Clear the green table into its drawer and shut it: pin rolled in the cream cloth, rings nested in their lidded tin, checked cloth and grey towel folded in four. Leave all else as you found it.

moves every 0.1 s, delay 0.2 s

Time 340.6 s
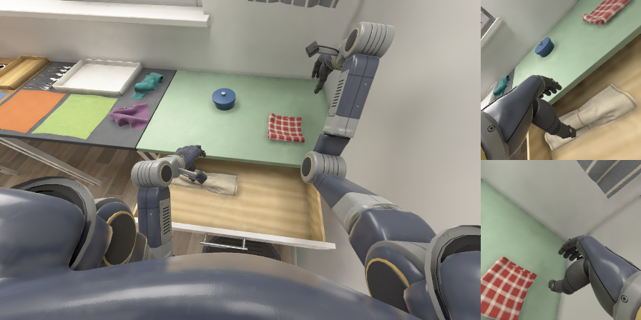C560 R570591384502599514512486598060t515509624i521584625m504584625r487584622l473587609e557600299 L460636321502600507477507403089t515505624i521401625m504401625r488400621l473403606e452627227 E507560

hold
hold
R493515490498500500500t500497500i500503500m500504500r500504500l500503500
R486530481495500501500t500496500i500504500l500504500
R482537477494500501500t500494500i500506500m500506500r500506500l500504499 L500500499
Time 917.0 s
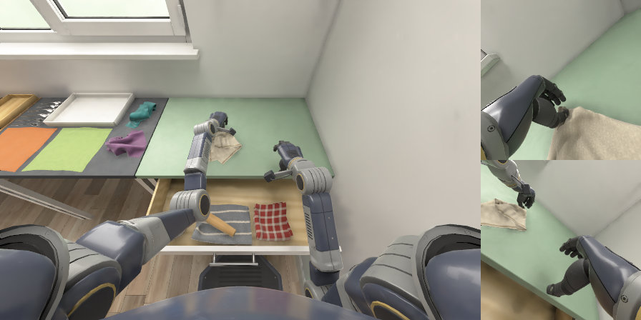C554 R539629342497594534491466594080t515500624i521594626m503595625r487595622l473594607e555632236 L480647411509591540480541411021t515471624i521435626m504435625r488435621l472433609e465614291 E500554

L498490498498500500500
L498488497t500505500i500495500m500495500r500495500l500495500
L498486497498500501500t500503500i500497500m500497500r500497500
L498487497t500505500i500495500m500495500r500495500l501495500
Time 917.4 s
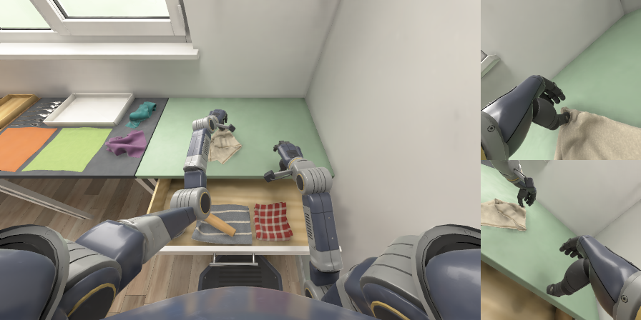C554 R539629342497594534491466594080t515500624i521594626m503595625r487595622l473594607e555632236 L479643411509592538480538410029t515475624i521431626m504431625r488430621l472428609e465613291 E500554

L498486498498500500500i500497500m500497500r500497500
L498488497498500500500t500505500i500495500m500495500r500495500l500495500
L497488497498500501500m500497500
L498493498
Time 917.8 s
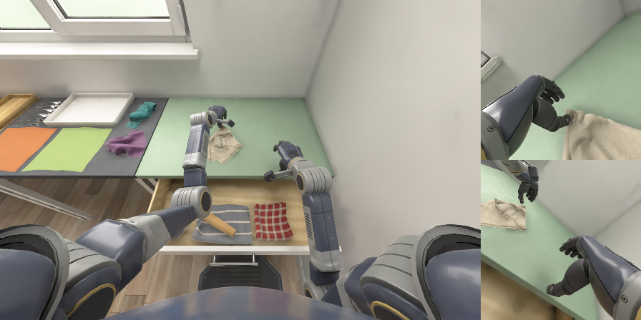C554 R539629342497594534491466594080t515500624i521594626m503595625r487595622l473594607e555632236 L479638410508593535480536409038t515479624i521426626m504426625r487426621l473424609e466612292 E500554

L499496499
hold
hold
R489502500t500498500i500501500m501501500r501501500l499503499 L494497492500501499500t501503500i500498500m500497500r500498500l500498500
R478505501501499500500t500497500i500503500m501503500r501503500l499504498 L488494485500502499500t501504500i500497500r500497500l500497500
